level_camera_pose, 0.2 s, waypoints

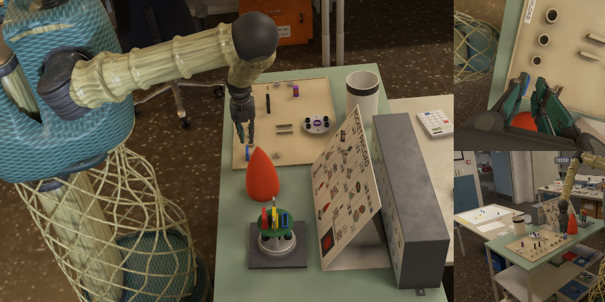R -98 1251 1461, 0 100 -1, 100 0 -2, 18. Base. Camera 1349, -9 67 74, 99 13 0
R476813615500600499600500498018 B500500500

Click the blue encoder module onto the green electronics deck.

R476814615500600500600500498018
